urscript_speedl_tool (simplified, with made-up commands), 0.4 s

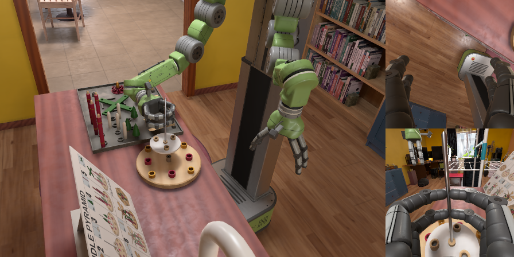R -60 684 924, 55 1 -83, -83 2 -55, 1, tips 18 -10 130, 18 7 130, -18 8 130, -18 -9 130. L 275 642 724, 0 100 -1, -76 0 64, 126, tips 18 74 147, 18 -74 147, -18 -74 147, -18 74 147. Base. Camera 879, 3 61 79, 100 -4 0

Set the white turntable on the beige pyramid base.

right: speedl(in_tool([-0.022, 0.002, 0.041, 0.00, 0.00, 0.02]), a=5)
right: rq_move(255)
right: set_thumb([0.000, 0.000, 0.000])
right: set_index([0.000, 0.000, 0.000])
right: set_middle([0.000, 0.000, 0.000])
right: set_ring([0.000, 0.000, 0.000])
left: speedl(in_tool([0.000, 0.000, 0.000, 0.00, 0.00, 0.00]), a=5)
left: rq_move(0)
left: set_thumb([0.000, 0.000, 0.000])
left: set_index([0.000, 0.000, 0.000])
left: set_middle([0.000, 0.000, 0.000])
left: set_ring([0.000, 0.000, 0.000])
set_base([0.000, 0.000, 0.000])
